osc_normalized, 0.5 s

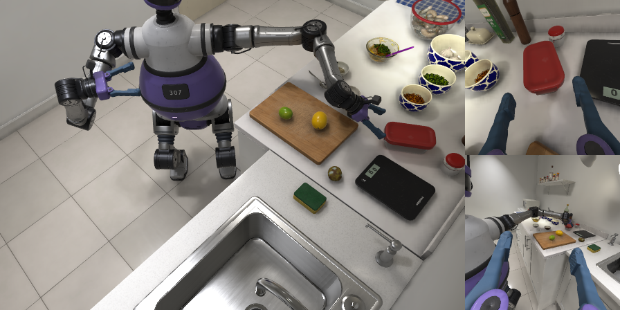R 413 -59 307, -32 95 -7, 94 30 -16, 100. L 468 788 98, 19 80 -57, 97 -24 0, 100. Camera 1290 312 1083, -58 -5 -81, 0 100 -6

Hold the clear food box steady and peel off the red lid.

[0.000, 0.000, 0.000, 0.000, 0.000, 0.000, -1.00, 0.024, 0.072, -0.118, 0.000, 0.000, 0.000, -1.00]
